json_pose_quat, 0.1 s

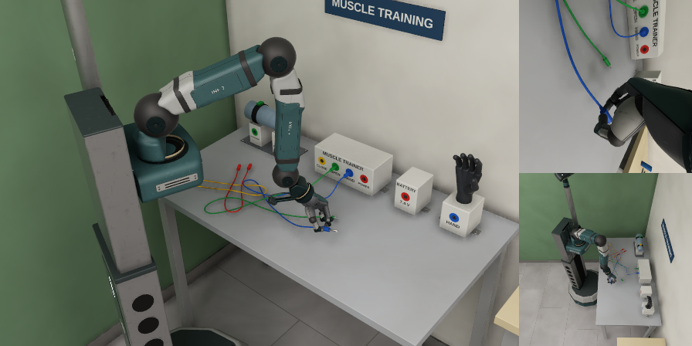R 467 -167 65, 4 -58 -81, 85 45 -27, 2, tips 18 34 106, 19 58 108, 7 45 63. Base. Camera -254 -1352 1228, 33 76 -56, 90 -44 -6
{"arm": {"position": [0.467, -0.167, 0.065], "rotation": [0.166, 0.459, 0.835, -0.255], "gripper": 0.002, "thumb": [0.018, 0.034, 0.106], "index": [0.019, 0.058, 0.108], "middle": [0.007, 0.045, 0.063]}, "base": [0.000, 0.000, 0.000]}

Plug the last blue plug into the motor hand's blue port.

{"arm": {"position": [0.483, -0.160, 0.068], "rotation": [0.180, 0.348, 0.871, -0.295], "gripper": 0.000, "thumb": [0.019, 0.040, 0.104], "index": [0.020, 0.051, 0.105]}}
